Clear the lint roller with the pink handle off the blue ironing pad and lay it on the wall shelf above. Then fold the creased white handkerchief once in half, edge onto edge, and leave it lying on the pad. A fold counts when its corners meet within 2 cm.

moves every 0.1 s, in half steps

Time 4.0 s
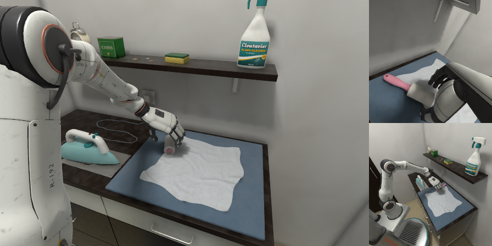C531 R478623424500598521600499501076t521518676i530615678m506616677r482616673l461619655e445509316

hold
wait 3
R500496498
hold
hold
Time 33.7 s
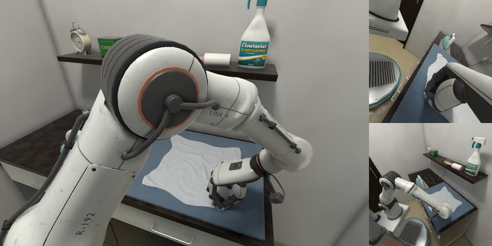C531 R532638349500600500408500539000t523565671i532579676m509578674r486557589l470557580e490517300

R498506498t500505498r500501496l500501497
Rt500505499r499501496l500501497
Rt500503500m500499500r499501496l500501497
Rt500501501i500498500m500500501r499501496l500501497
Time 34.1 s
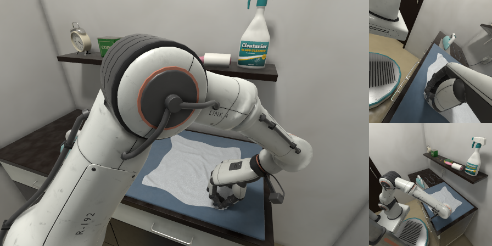C531 R532638349500600500408500540000t523564672i533578676m509577674r486558583l470558575e490517300

Rt500498501i500499500m500501501l500501497
Rt500496502i500500501m500502501r500502498
Rt499495502i500501501m500502501
Rt499494502i500502501m500502501r500502500l501500500
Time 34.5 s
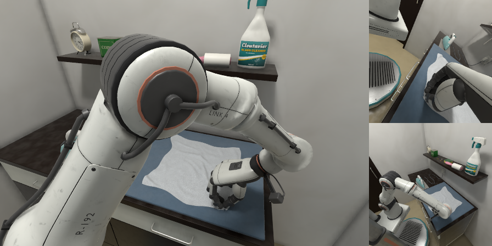C531 R532638349500600500408500540000t522561674i533578676m509579676r486559580l469559573e490517300

R500508498i501503501m500502501r500501502l501499502
Rt500495501r500500504l501498504
Rm500501501r500499505l501498504
R498506498t500502500i500500501m500498500l501499504
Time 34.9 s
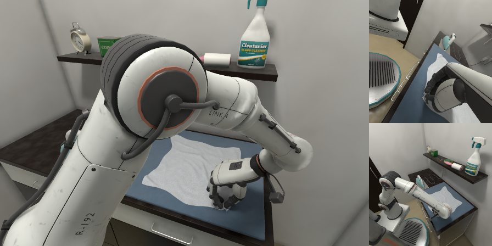C531 R532638349500600500408500540000t522558674i533578676m509581677r486560583l470558575e490517300

Rt501510497i499496499m500494498r500500501l500500501
Rt502516494i499493498m499492496r499501497l500501498
Rt502514495m499493497l500501497
Rr500501496l500501497
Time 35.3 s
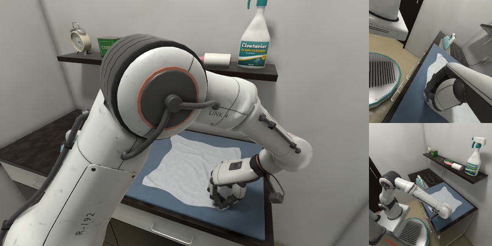C531 R532638349500600500408500540000t522564673i533576676m508575675r486560584l469558576e490517300

Rr500501497l500501497
Ri499494499r500501497
Ri499494498
Rt502512495m500496498
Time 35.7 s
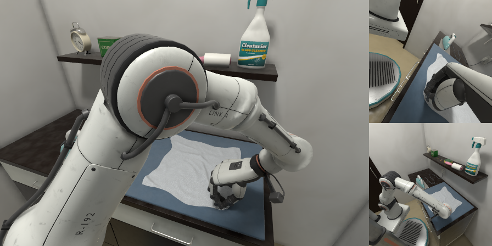C531 R532638349500600500408500540000t522564673i533576676m508574675r486561580l469559573e490516300

Ri498494498
R498504498
R498496498
R498486498t502512496
R498472500
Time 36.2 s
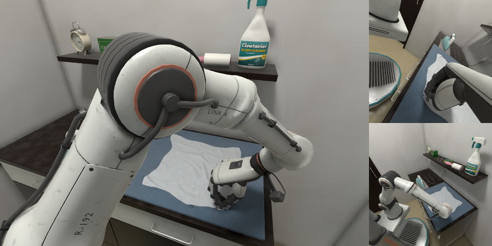C531 R532636349500600500408500539000t522564673i532577677m508574675r486561580l469559573e489516300

R496464501i499493497
R493466503i499492497m500495498
R491470502t499494503i501500501m501502503r500496514l501496512
R494482501t499495503i501499501m501501503
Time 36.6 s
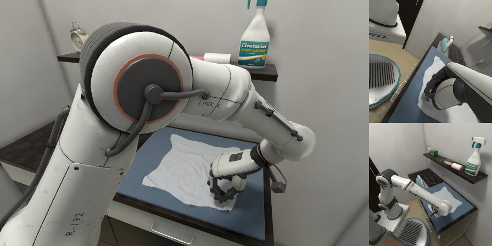C531 R531629350501600500408501539000t522562675i534577678m509575677r486557587l469556579e486513298

Rt499497503i500497501m500499502r500498511
Rt500499500i500499500m500499500
R498498500t501506498i499497499m500497499r500501499l501501499
Rt500500498i500503499m500503499r500500499l501501499
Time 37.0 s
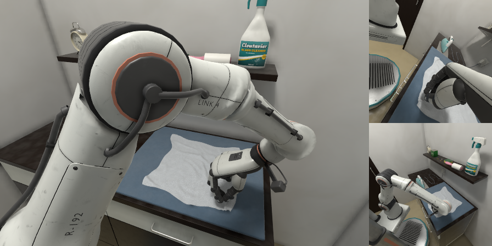C531 R531629350501600500408500539000t522560676i534575678m509575678r486557593l469555584e486513298

Rt500487500i501512501m500513500r499500500l501500500
Rt500479501i501516501m500518500r500500501
Rt500478501i500518500m500518500
Rm500511500
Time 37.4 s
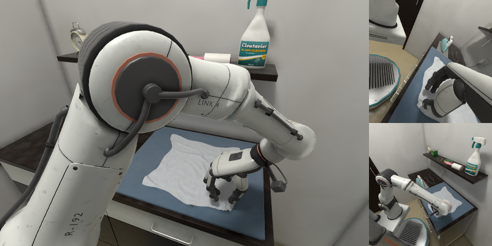C531 R531629350501600500408500540028t522542677i534591678m509592677r486557593l470555584e485513298

hold
hold
R498500500
R493506505
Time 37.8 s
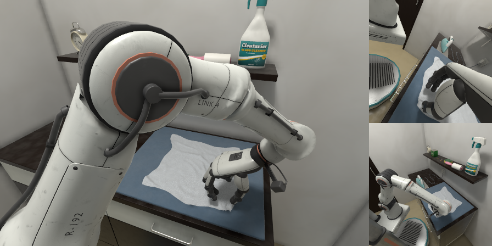C531 R531629350501600500408500540040t522536676i534597678m509597677r486557593l470555584e486513298

R485516511500500502500
R483522511
R488524508502502502500
R493524503502502500500
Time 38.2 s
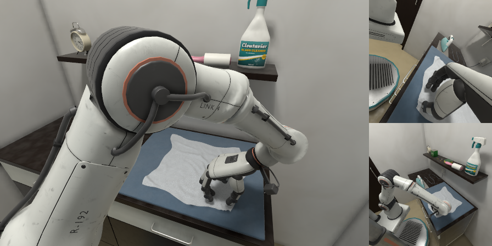C531 R529634352499600500408499540040t522536676i534597678m509597677r486557593l470555584e487515300

R498522500
R498514500
hold
hold
hold
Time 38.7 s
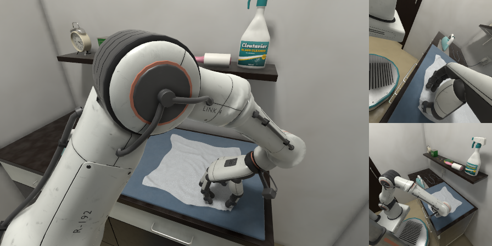C531 R529637352499600501408499540040t522536676i534597678m509597677r486557593l470555584e488515301

hold
R498502500
R498506500
R498508500
R498506500
hold
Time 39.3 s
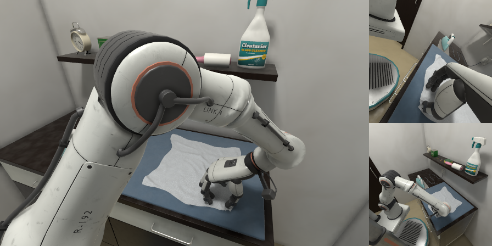C531 R529638352499600500408499540040t522536676i534597678m509597677r486557593l470555584e488516301

hold
Ri500500501
hold
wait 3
R500508498500500500500
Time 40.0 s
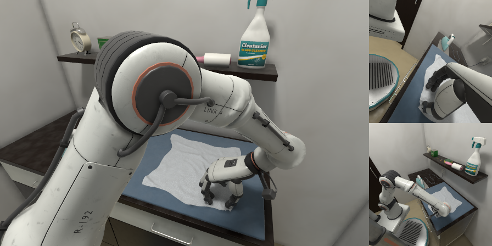C531 R529638352499600501408499540040t522536676i534596678m509597677r486557593l470555584e488516301

Ri500499500
R498506498t500508499i499495499m500497499r500500499l500500499
R498506500502498500500t501518496i499490498m500492498r500500496l500500497
Rt502525493i498487496m499489496l501500496
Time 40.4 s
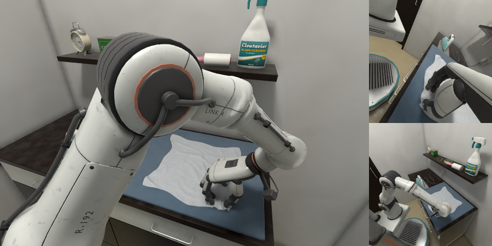C531 R529638352498600501408498540022t522547674i533590677m509592676r486557591l470555582e489516301

R496506499500500500500t503527491i499486496m499487496r500500496l501501496
Rt501514496i499491498m500492498r500500496l501501496
R498502500t500501501i500497501m500497501r500500496
R498504500t499494503i500500501m500502502r500501496l500501497
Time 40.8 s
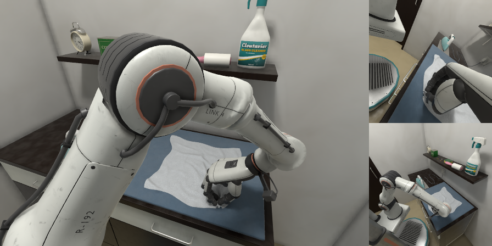C531 R529639352498600501408498540000t523562670i532581675m508583674r486557586l470556578e489516301

Rt499492504i501501502m500503503r500501496l500501497
Rt499492504r500501496l500501497
R500506498t499494503i501503502r500500498
Rt499492502i501506502m500503501r500499503l501499502
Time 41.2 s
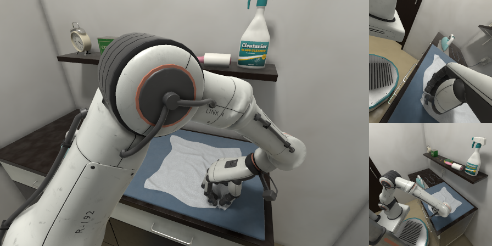C531 R529638352498600501408498540005t522556674i533580676m508585676r486558582l470558574e489516301

R498508498t499488503i501509502m501505501r500499509l501498508
Rt499486503i501511502m501506501
Rt499486503i501511502m500505501l500499505
R498508498t499485503i501510502r499500503l500500503
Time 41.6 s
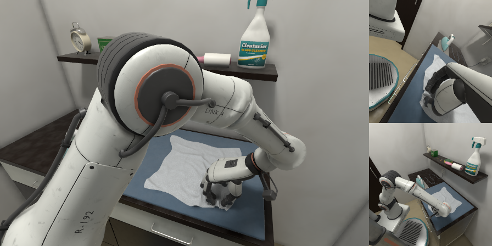C531 R529638352498600501408498540019t522549675i533588677m509591677r486557591l470555582e489516301

Rt499485503i501508502m500502501r499500503
R498506498t499486503i501507502m500501501l500500502
Rt500495501i500503500
Rt501506499i500497499m500497499r500500499l500500499
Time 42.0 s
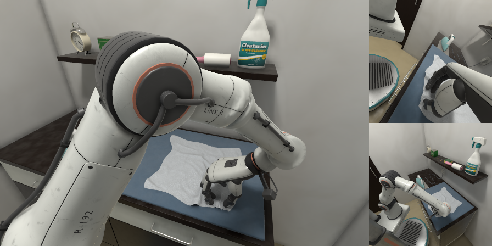C531 R529638352499600501408498540028t521543676i534593678m509592678r486557594l470555585e489516301

Rt501515496i499492498m500493497r500500496l501500496
R498506500t502523493i499488497m500489495l501501496
Rt503530489i498486495m499487494r500500496l501501496
R500504500t503522491i498488496m499490496r500500496l501501496
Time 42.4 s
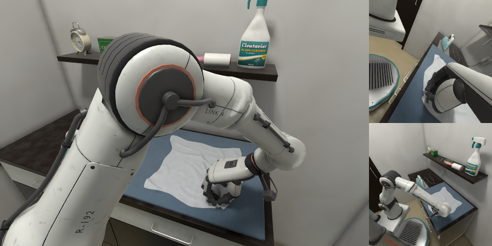C531 R529639352498600501408498540000t523565670i533582675m508580673r486557589l470556580e489516301

Rt502512496i499492498r500501496
R498504500t501509497i499493499m500497500r500501496l501501497
R498506500t501506499i499494499r500501496l500501497
Rt500501501i499496500m500500502r500501496l500501497
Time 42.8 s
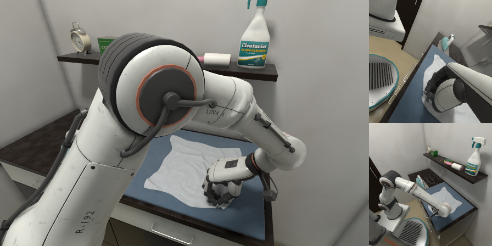C531 R529638352498600501408498540000t523565671i533582676m508579674r486557585l470557576e489516301

Rt499497502i500498500m501502502r500501496l500501497
Rt499494502i500499500m501503502l500501497
Rt500494503i501500501r500502498l500501498
Rt500494502i501501501m500502501
Rt500494502i501502501m500502501r499502501l501500502
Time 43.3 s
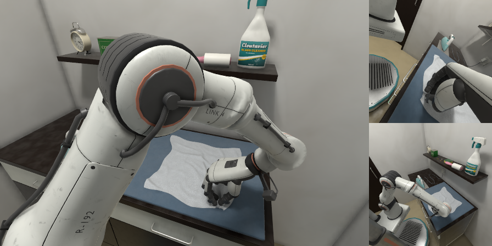C531 R528638352498600501408498540000t522560674i533580676m509582676r486559580l469559572e489516301

Ri500502501r499500503l501499503
Rt499494502i500503501m500501501r500499504l501498504
Rt499497501i500501501m500499500r500499505l501498504
Rt500506498i500497499m500495498r500499503
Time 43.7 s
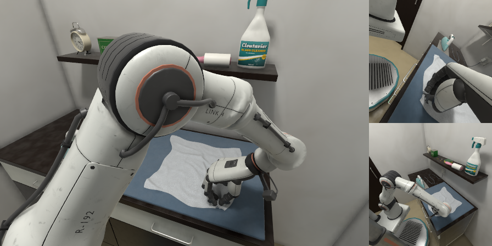C531 R529638352498600501408498540002t522558674i533581676m509583677r486559584l469557576e489516301

R498506498t502516494i499492498m499491496r500500499l500501500
Rt502520492i498491497m499490496r500501496l500501497
Rt503521491i498490496m499491496
Rt503525489i498488495m500490495r500501496l500501497
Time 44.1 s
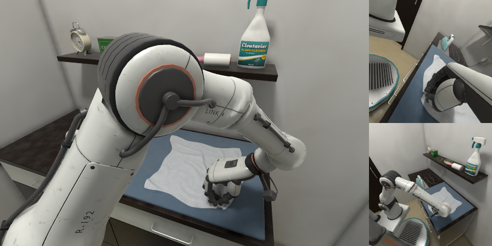C531 R528638352498600501408498540000t522562673i533579676m508577675r486559583l469558576e489516301

Ri498487495m500490495
Rt503525488r499501497l500501498
Rt503526488i497486495m499489495r499502498
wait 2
Ri498485495m499488495
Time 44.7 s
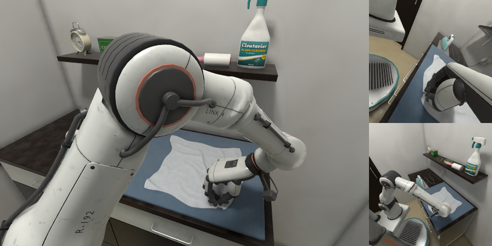C531 R529638352498600501408498540000t522562673i533579676m508577675r485561579l468559573e489516301

hold
R498504498t503527488
R498498498
R498490498t503528487i496485494m500490494
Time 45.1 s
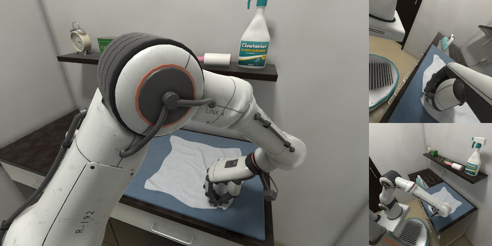C531 R529638352498600501408498540000t523562674i534578677m508575675r485561579l468559573e489516301

R498484500m500489495
R496478501
R494472501i497484494
R494470501t503528487
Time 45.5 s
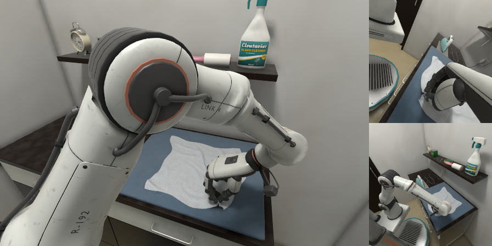C531 R528634352498600501408498540000t523562674i533579677m508575675r485561579l468559573e487514300

R494470501m499489494
R492474500t502529487i496484494
R494486501
hold
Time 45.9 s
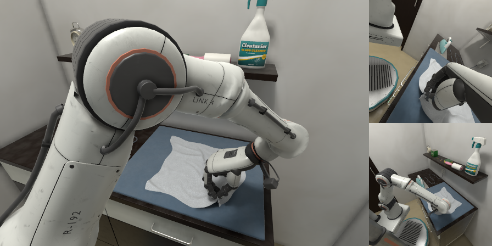C531 R527629352499600501408498540000t523563674i534579677m508574675r485561579l468559573e484513299

Ri496483493m500489494
R498498500t503529486
R496494501
R485480505
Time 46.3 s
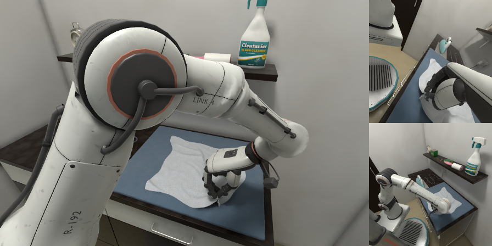C531 R527629352498600501408498540000t523563674i533579678m508574675r485561579l468559573e484513299

R472464508
R458454514
R449450520
R431450526
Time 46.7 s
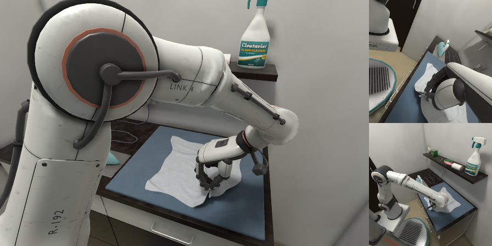C531 R519620355499600501408499540000t523563674i533579678m508574675r485561579l468559573e476508296

R416452531500498500500
R405462531
R403478530500498502500
R408498527500498502500
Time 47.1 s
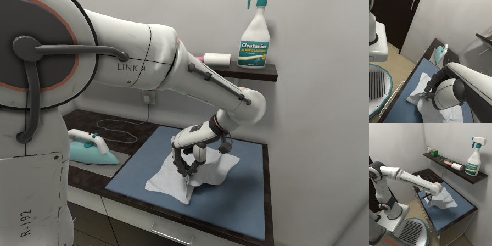C531 R502612361500600500408500539000t523563674i533579678m508574675r485561579l468559573e463503292

R417518523
R422532518
R425540517502498500500
R425544517
